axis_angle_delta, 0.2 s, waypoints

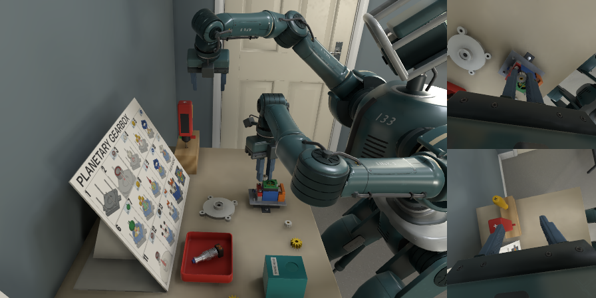R 526 -198 285, -5 -50 -87, -100 8 1, 70. L 376 -25 79, 0 1 -100, -96 -28 0, 18. Base. Camera 577 743 576, -9 -88 -47, -100 9 3

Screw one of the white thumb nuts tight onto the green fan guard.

right position: 0.0 0.0 0.0
left position: -0.1 0.1 0.0; rotation: 0.00 0.00 1.00 25.0; gripper: 3.3
base: 0.0 0.0 0.0
